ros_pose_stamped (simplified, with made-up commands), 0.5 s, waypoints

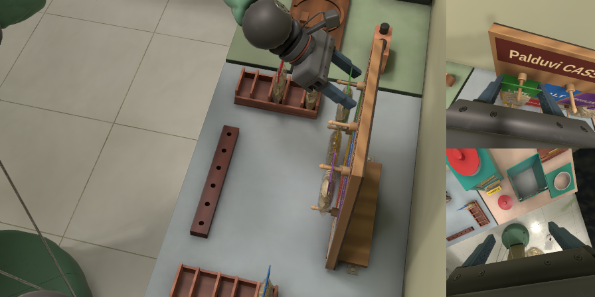R 694 -257 1227, 0 0 -100, 0 -100 0, 110. L 771 478 1021, 79 16 -59, 20 -98 0, 69. Base. Camera 902 -349 1950, -25 52 -81, 90 43 -1
right_pose: {position: {x: 0.6939, y: -0.2567, z: 1.2269}, orientation: {x: 1.000, y: 0.000, z: -0.001, w: 0.001}}
right_gripper: {position: 0.1100}
left_pose: {position: {x: 0.7709, y: 0.4777, z: 1.0214}, orientation: {x: -0.888, y: -0.089, z: -0.448, w: 0.046}}
left_gripper: {position: 0.0691}
base: {forward: 0.0000, left: 0.0000, turn_left: 0.000}

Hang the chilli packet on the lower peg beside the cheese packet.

right_pose: {position: {x: 0.6933, y: -0.2565, z: 1.2272}, orientation: {x: 1.000, y: 0.000, z: 0.000, w: 0.000}}
left_pose: {position: {x: 0.7630, y: 0.4764, z: 1.0210}, orientation: {x: -0.889, y: -0.082, z: -0.448, w: 0.044}}
left_gripper: {position: 0.0861}
base: {forward: 0.0001, left: -0.0005, turn_left: 0.000}
